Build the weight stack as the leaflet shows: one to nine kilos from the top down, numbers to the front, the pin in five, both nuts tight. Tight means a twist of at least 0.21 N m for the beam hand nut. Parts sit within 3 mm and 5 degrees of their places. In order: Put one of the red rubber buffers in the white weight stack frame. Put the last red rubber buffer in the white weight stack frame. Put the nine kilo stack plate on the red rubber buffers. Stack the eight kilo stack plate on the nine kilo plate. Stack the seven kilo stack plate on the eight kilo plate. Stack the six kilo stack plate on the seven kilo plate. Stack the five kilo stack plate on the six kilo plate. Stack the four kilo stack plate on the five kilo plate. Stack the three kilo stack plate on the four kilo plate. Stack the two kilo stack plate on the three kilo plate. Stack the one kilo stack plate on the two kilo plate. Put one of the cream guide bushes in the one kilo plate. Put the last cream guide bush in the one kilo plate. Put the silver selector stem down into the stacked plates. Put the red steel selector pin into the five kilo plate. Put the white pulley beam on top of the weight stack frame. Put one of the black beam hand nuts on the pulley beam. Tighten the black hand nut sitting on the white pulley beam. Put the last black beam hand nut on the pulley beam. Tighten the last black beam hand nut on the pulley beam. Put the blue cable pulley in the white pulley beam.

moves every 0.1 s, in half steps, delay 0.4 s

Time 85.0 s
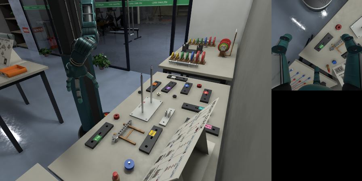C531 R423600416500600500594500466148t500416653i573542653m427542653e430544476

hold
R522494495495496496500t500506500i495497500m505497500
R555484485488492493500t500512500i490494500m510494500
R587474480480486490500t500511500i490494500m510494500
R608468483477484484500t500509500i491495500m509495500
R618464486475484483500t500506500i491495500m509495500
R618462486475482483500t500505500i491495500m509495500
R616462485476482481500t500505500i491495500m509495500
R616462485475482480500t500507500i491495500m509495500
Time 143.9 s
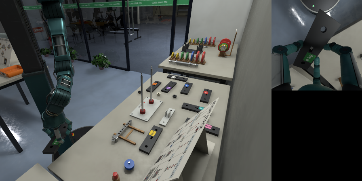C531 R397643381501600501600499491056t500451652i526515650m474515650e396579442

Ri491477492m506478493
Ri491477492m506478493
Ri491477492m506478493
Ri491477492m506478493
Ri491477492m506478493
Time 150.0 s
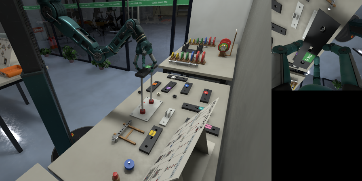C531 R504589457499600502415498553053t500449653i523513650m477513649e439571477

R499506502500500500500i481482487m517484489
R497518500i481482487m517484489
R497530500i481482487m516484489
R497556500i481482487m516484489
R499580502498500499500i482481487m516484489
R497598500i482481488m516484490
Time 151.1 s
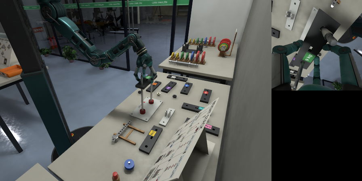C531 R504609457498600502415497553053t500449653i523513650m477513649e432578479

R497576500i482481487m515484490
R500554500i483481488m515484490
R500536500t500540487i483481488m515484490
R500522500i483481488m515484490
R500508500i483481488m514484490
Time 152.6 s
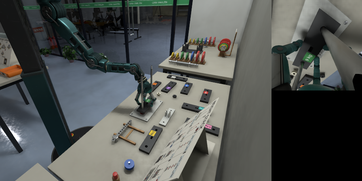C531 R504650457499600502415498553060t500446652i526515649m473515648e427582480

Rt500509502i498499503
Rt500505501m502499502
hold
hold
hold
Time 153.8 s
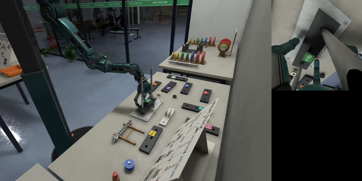C531 R504651457499600502415498553085t500437653i539522652m461522652e427582480

R501446498t500504500
R502418497i508505500
R505398497
R507384498
R504380498
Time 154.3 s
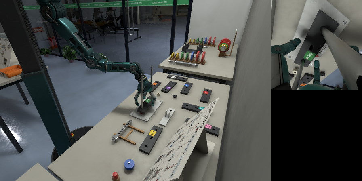C531 R505647457499600502415498553093t500441652i545526653m455526653e427582480

R501380498
R501378498
R501378498
R503382505
R516406525502502501500
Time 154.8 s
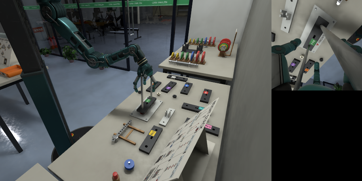C531 R506618456499600502415499553100t500441653i551529653m450529652e429580479

R530440549502506501500
R539490574502510501500
R537534592503512500500
R522560599503516500500
R505570598502522501500
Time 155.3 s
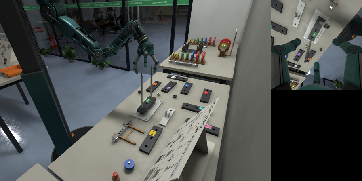C531 R508589459499600502416498554100t500441653i551529653m450529652e440571478

R485574593500528503500
R469576588500532503500
R459574585499534504500
R454572584499534504500
R452572584499534502500
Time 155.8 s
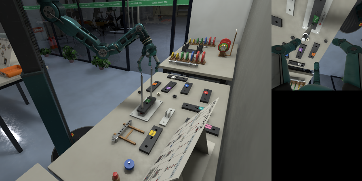C531 R514601484499600504426496567100t500441653i551529653m450529652e442570491

R450572583499534502500
R449570582500532503500
R449568582500532503500
R451568576499530502500
R454562568498526499500
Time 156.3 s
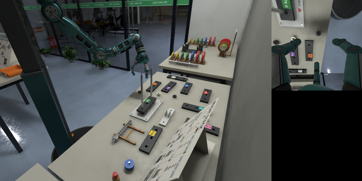C531 R502621508497600504451496587100t500441653i551529653m450529652e433577504

R462548552495520496500
R471534533494514495500
R485518516495508496500
hold
R500500500
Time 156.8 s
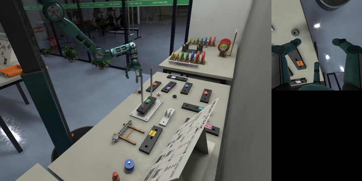C531 R488639528498600503476497597100t500441653i551529653m450529652e427579513

R500500500502500501500
hold
hold
B505500495
B514500487
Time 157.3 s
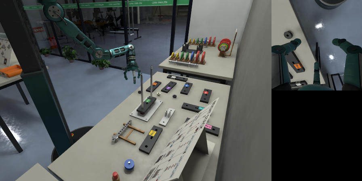C531 R486642531500600500481501598100t500441653i551529653m450529652e425580516

B523500477
R507504501 B532499469
R506504499 B541499460
B549498454
B555497447
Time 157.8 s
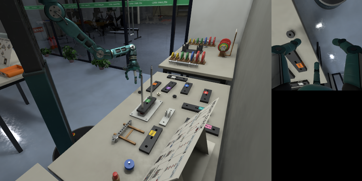C531 R490642529501600500484500599100t500441653i551529653m450529652e428580516

B560497442
R504502498 B564497439
B567496436
B568496433
R500500497 B568496434
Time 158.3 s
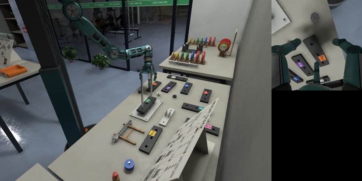C531 R520642515500600500501500600100t500441653i551529653m450529652e454580514

B567496436
B564496439
B560496443
B554497449
B547498456
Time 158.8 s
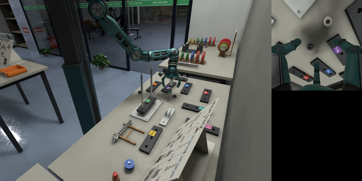C531 R558643487500600500526500597100t500441653i551529653m450529652e493580502

R496498502 B540498463
B531498470
R498498503 B522499479
B513499490
R498496503
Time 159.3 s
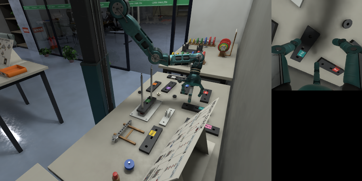C531 R584643458500600500544500590100t500441653i551529653m450529652e524580485

hold
hold
hold
hold
hold
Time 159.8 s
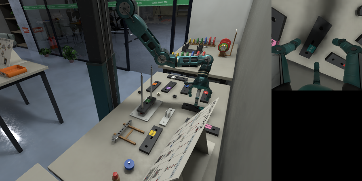C531 R590643450500600500549500587100t500441653i551529653m450529652e534580478

hold
hold
R502526497t500502500i499499500m502499500 B500500500
R506552492500502500500t500505500i496498500m505497500
R506558492
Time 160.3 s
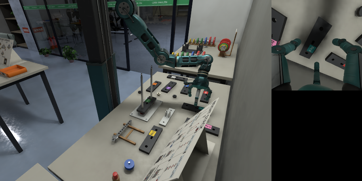C531 R589643450500600500549500587100t500441653i551529653m450529652e533580478

R504550495i496498500m505497500
R501540498t500503500i496498500
R499530502t500500499i499499500
R499516502t500507499i491495499m510494499
Rt500502500i498499500m501500500
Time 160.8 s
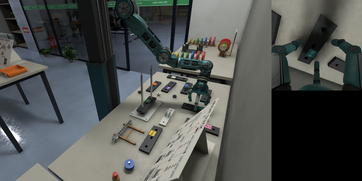C531 R590653448500600500550500587092t500446653i548527653m454527652e536577477

Rt500506500i492496500m506497500
Rt500499501i502501501m496503501
Rt500502500i498499500m502499500
Rt500505500i496498500m504498500
Rt500505500
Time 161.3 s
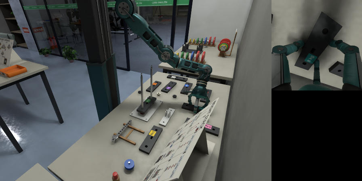C531 R590658449500600500550500587080t500450652i542524652m460523652e540574476

Rt500501500
Rt500499500i499500500m504498500
Rm504498500
Rm504497500
hold
Rt500507499i492495499m508495498
Rt500520495i476486493m523487492
Rt500532490i464479484m536479483
Rt500534488i465480483m536479482
Rt500535489i473484487m528483486
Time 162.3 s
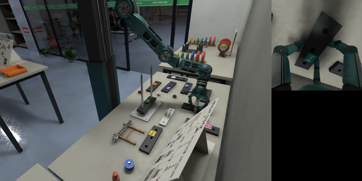C531 R590658449500600500550500587075t500452653i540523652m462522653e539575476

Ri480487490m522486489
Ri482487491m519486490
Ri483486491m519485490
Ri483485491m518484490
R500496497i484484491m518483490
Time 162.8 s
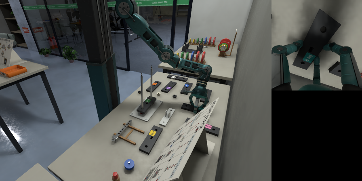C531 R590658449500600500550500587055t500450652i525514649m476514649e539574476

R500484497i484484491m517482490
R500466497i485483491m517481490
R503444500i485482491m516481489
R503426500i486482491m516480489
R500430500i486481491m515480489
R500446500i487481491m514480489
R497472500t500538488i488481491m514479489
